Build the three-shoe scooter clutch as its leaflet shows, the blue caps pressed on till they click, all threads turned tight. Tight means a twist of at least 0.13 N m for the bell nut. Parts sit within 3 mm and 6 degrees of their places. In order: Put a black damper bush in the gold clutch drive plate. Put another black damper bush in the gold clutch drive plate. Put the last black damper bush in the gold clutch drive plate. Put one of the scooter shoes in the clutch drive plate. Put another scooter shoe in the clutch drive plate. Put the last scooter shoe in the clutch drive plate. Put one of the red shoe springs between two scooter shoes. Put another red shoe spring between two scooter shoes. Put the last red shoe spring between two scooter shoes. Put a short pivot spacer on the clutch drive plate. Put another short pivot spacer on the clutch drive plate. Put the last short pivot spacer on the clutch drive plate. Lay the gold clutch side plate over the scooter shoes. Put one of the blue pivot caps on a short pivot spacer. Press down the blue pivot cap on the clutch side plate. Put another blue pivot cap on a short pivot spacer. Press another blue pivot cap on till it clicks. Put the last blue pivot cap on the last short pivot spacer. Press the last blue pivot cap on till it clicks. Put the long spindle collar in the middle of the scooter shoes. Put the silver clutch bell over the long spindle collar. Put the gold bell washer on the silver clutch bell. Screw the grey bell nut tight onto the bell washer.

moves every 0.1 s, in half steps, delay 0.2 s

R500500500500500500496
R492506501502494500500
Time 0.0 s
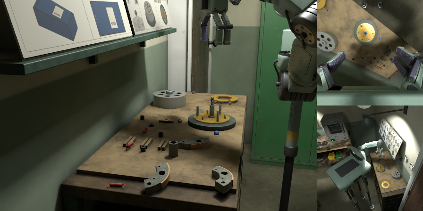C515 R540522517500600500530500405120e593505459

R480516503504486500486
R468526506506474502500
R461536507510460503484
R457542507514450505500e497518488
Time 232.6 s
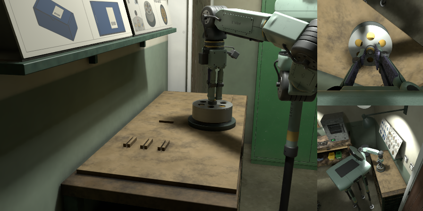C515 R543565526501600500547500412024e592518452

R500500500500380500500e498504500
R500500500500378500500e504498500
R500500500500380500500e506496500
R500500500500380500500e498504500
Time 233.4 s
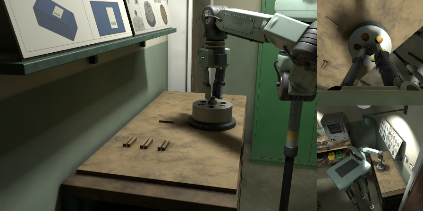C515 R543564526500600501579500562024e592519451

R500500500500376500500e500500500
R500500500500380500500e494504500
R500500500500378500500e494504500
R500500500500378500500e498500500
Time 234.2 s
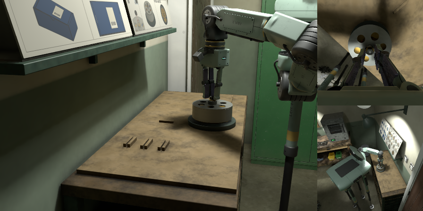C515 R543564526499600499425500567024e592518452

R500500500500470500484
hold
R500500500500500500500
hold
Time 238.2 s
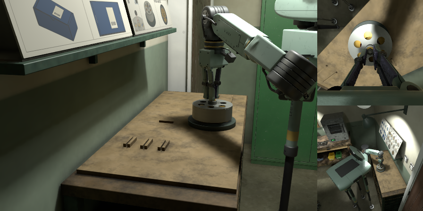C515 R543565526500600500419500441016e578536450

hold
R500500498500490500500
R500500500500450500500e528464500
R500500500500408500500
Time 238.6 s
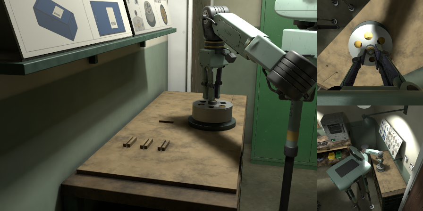C515 R543565526500600500420500440024e579535449

R500500500500384500500e560422508
R500500500500378500500
R500500500500378500500e541450511
R500500500502378500500e520484503
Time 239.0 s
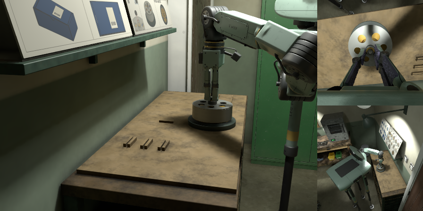C515 R543565526501600499483500402024e589521451

R500500500502380500500e504502498
R500498500500380500500e500502498
R500500500500378500500e496508498
R500500500500380500500e496508498
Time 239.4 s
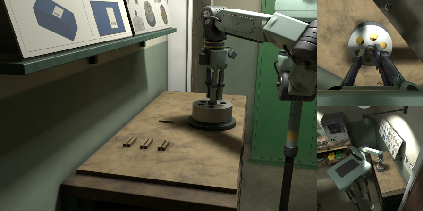C515 R543565526501600500565500424024e592519451

R500500500500378500500e500502498
R500500500500378500500e506494500
R500500500500376500500e508494501
R500500500500378500500e500504498
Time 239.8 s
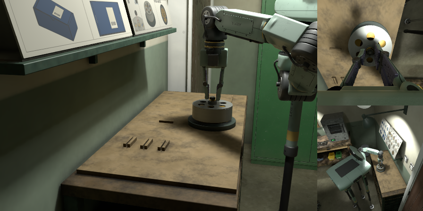C515 R543565526500600501600500499024e592519451

R500500500500380500500e496506498
R500500500500376500500e500500500
R500500500500376500500e502496502
R500500500500378500500e500498502
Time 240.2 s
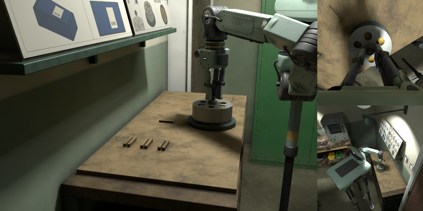C515 R543565526500600501564500576024e592519451

R500500500500380500500e500498500
R500500500500378500500e500498502
R500500500500378500500e494504500
R500500500500378500500e494504500
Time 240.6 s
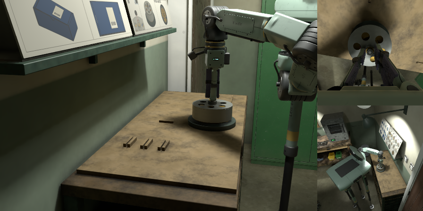C515 R543565526499600500483500599024e592519451

R500500500500376500500e498500500
R500500500500388500500e506490504
R500500500500426500500
R500500500500472500484
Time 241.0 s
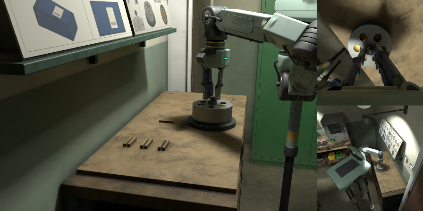C515 R543565526500600499414500551024e592518452

hold
hold
hold
hold
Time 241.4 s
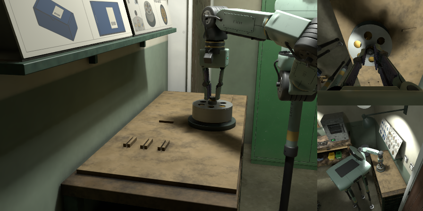C515 R543565526500600499408500540017e593517452

hold
R500500500500508500500
R500500500500544500500e475534490
R500500500500586500500
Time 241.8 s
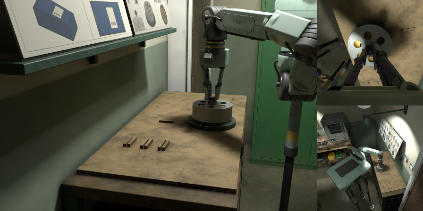C515 R543565526500600499409500542016e593517452

R500500500500608500500
R500500500500612500500e469544492
R500500500500612500500e490514497
R500500500500612500500e500502500
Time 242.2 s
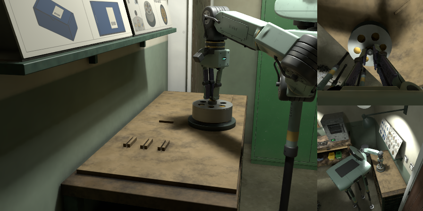C515 R543565526499600500457500590016e585528449

R500500500500614500500e506496500
R500500500500612500500e500500502
R500500500500614500500e502498500
R500500502500612500500e500500500
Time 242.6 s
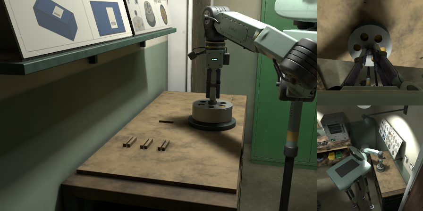C515 R543565526499600500535500594016e585529449

R500500502500612500500e500498500
R500500502500614500500e498502500
R500500502500614500500e502496500
R500500502500614500500e498500502
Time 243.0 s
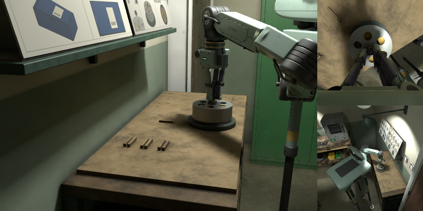C515 R543565526500600501592500540016e585529449

R500500502500612500500e494504500
R502500502500612500500e496504500
R502500502500612500500e502494502
R502500502500614500500e502494502
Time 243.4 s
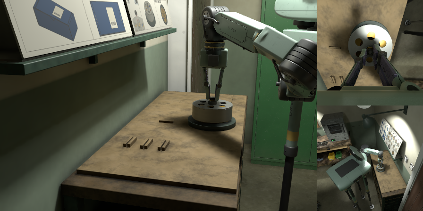C515 R543565526500600501592500461016e585529449

R502500502500614500500e494502502
R502500502500608498500e494502502
R502500502500598498500e504490502
R502500502500584500500e500498502
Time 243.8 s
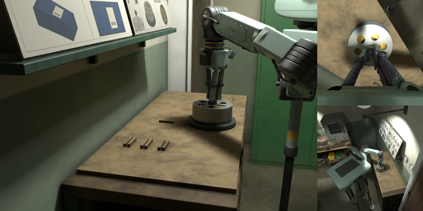C515 R543565526500600500537500407016e584529449

R502500502500574500500e500498500
R502500500500574500500e494506500
R502500500500572500500e500500500
R502500500500570500500e494508500
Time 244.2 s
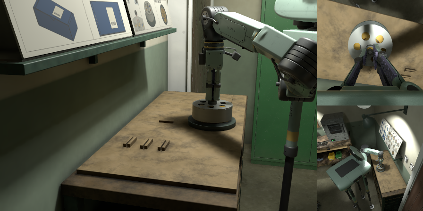C515 R543565526500600500481500402016e584528450

R502500500500544500500
R502500500500518500500
hold
hold
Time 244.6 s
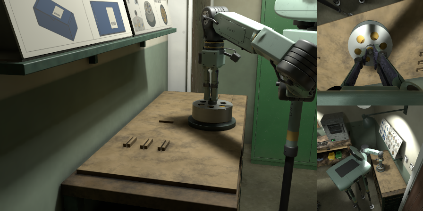C515 R543565526500600500450500413016e583530449

R502500500500510498500
R502500500500518498500
hold
R502500500498506500500
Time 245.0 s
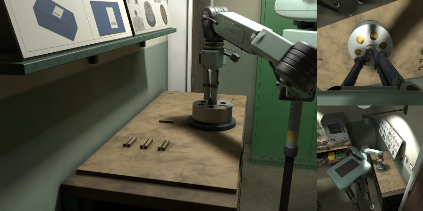C515 R543565526501600500445500417016e582531449

hold
hold
R502500498500500500510
R502500498500500500507
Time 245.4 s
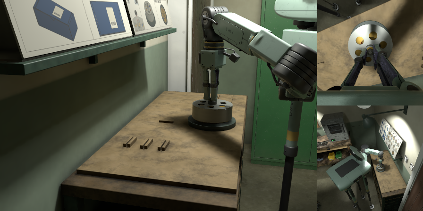C515 R543565526500600499443500418016e581531450

hold
hold
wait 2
R500490500500500500506
R500480500500500500517
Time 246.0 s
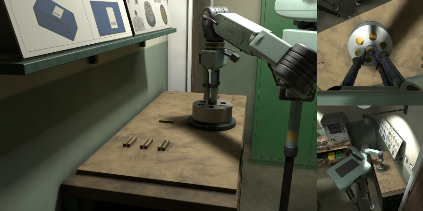C515 R543565526500600499443500418023e582532449

R504470500
R510464497500500500525
R523460494
R531458492500500500520e526480498
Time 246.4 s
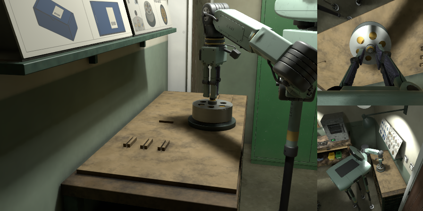C515 R544561526500600499443500418039e582529450

R539460491
R541460489500500498512
R535468490
R527476492
